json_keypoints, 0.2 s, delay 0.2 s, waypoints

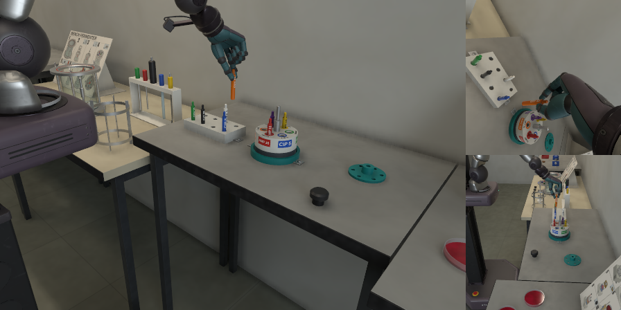R 554 -113 202, 11 -33 -94, 97 23 4, 1, tips 15 35 124, 16 57 126, 7 44 68, -10 40 61, -21 39 55. Base. Camera -222 -680 422, 73 53 -43, 59 -80 2
{"arm": {"points": [540.3, -73.7, 314.5, 543.5, -115.2, 201.5, 563.8, -110.5, 202.3], "thumb": [15.1, 34.8, 124.2], "index": [16.0, 57.4, 125.5], "middle": [6.7, 44.1, 68.3], "ring": [-9.9, 39.8, 60.8], "little": [-21.2, 39.4, 55.0]}, "base": [0.0, 0.0, 0.000]}

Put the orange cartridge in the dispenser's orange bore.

{"arm": {"points": [532.1, -166.0, 324.5, 537.3, -207.6, 211.6, 556.8, -202.0, 212.2], "thumb": [15.8, 41.7, 122.4], "index": [17.1, 51.3, 123.0], "middle": [6.7, 44.1, 64.4], "ring": [-10.0, 39.9, 59.4], "little": [-21.2, 40.6, 52.4]}, "base": [0.0, 0.7, 0.000]}
